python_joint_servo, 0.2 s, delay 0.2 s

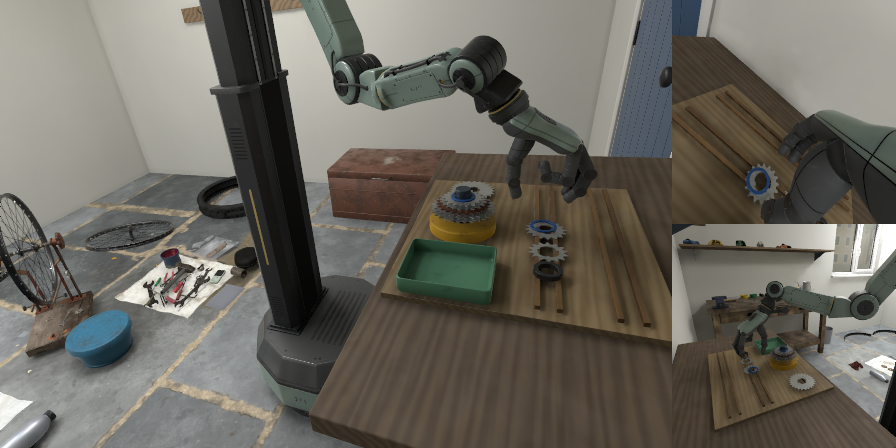R joints 35 27 77 24 -76 -41, 659 -292 955, 0 0 -100, 99 10 0, 67, tips 20 13 149, 31 99 150, 8 99 150, -13 49 80. Torso joints 766. Base. Camera 598 -1046 1298, -38 79 -48, 92 37 -12
arm.servo_j([0.618, 0.478, 1.338, 0.425, -1.322, -0.717])
arm.gripper.move(0.067)
arm.move_thumb(0.020, 0.013, 0.149)
arm.move_index(0.031, 0.099, 0.150)
arm.move_middle(0.008, 0.099, 0.150)
arm.move_ring(-0.013, 0.049, 0.080)
torso.move(0.766)
base.move(0.000, 0.000, 0.000)

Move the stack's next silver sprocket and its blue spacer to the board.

arm.servo_j([0.693, 0.292, 1.700, 0.379, -1.462, -0.590])
arm.move_thumb(0.019, 0.013, 0.149)
